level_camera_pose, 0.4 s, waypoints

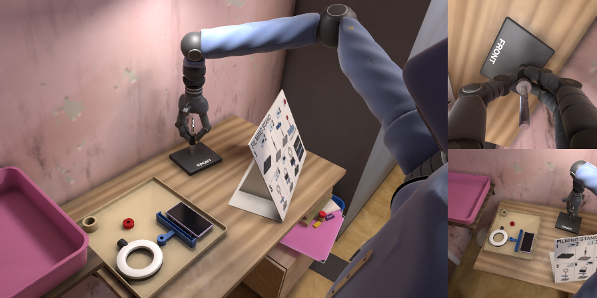R -61 742 1113, 1 100 0, -94 1 34, 14, tips 0 -20 177, 15 13 178, -15 19 178. Base. Camera 851, 4 58 81, 100 -8 0
R485685528501600500406501534014t500500500i500500500m500500500 B500500500

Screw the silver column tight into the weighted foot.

R485668528500600501405500531041t500486499i500519500m500513500
